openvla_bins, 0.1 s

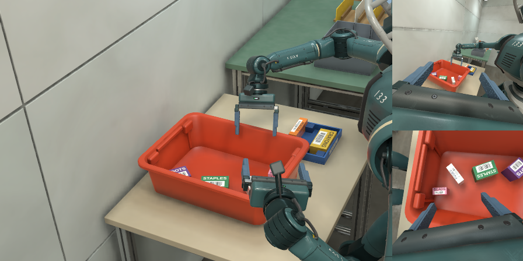R 189 4 1855, -3 99 10, -98 -4 18, 106. L 166 79 1255, 2 -48 87, 100 9 3, 110. Base. Camera 1193, -7 -84 -54

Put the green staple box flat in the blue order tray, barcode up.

113 137 124 131 124 123 246 128 128 128 128 128 128 255 128 128 128
